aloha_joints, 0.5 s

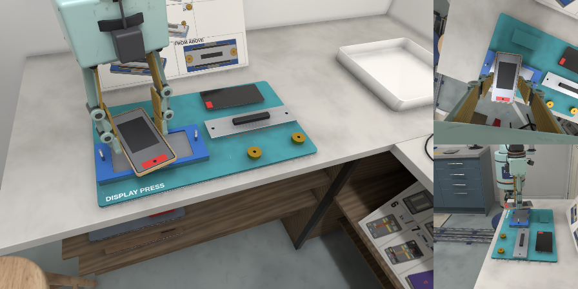R joints -11 56 73 0 51 -92, 967 181 100, 0 -1 -100, 97 24 0, 73. Torso joints 163. Base. Camera 969 -193 461, 25 62 -74, 94 -33 5
[-0.193, 0.972, 1.280, -0.008, 0.892, -1.611, 0.42, 0.163, 0.000, 0.000, 0.000]

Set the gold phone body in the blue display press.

[-0.198, 0.982, 1.256, -0.009, 0.899, -2.231, 0.36, 0.163, 0.000, 0.000, 0.000]
